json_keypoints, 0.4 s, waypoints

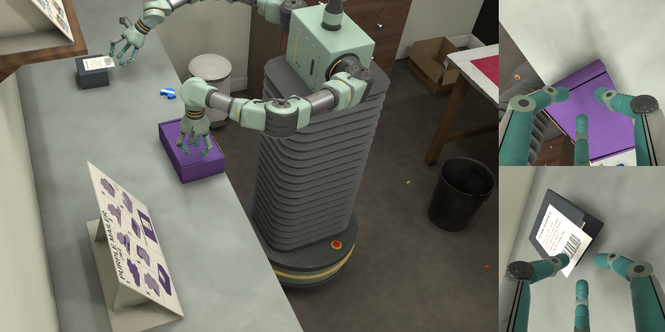R 640 -536 948, 66 -5 -75, -74 6 -67, 37, tips 0 -27 147, 23 13 146, -23 14 147. L 553 118 1002, 0 0 -100, 100 1 0, 38, tips 0 27 146, 23 -14 146, -23 -13 146. Base. Camera 994 1342 2269, -32 -62 -72, -91 41 6
{"right": {"points": [560.0, -529.2, 1038.0, 660.9, -537.3, 967.5, 618.3, -534.1, 929.4], "thumb": [0.0, -26.9, 146.8], "index": [23.0, 13.0, 146.3], "middle": [-22.9, 13.5, 146.6]}, "left": {"points": [553.1, 117.5, 1121.8, 582.1, 117.7, 1001.8, 524.1, 117.3, 1001.8], "thumb": [0.0, 27.0, 146.4], "index": [23.3, -13.6, 146.2], "middle": [-23.3, -13.5, 146.1]}, "base": [0.0, 0.0, 0.000]}

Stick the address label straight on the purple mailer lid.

{"right": {"points": [594.1, -531.4, 1029.6, 694.9, -539.7, 958.8, 651.8, -536.2, 920.6], "thumb": [0.0, -27.5, 146.3], "index": [23.3, 13.1, 146.4], "middle": [-23.2, 13.7, 146.7]}, "left": {"points": [552.4, 118.2, 1121.5, 581.5, 118.4, 1001.5, 523.2, 118.0, 1001.5], "thumb": [0.0, 26.2, 146.2], "index": [24.1, -14.5, 146.9], "middle": [-23.6, -13.7, 146.3]}, "base": [-0.2, 0.6, -0.001]}
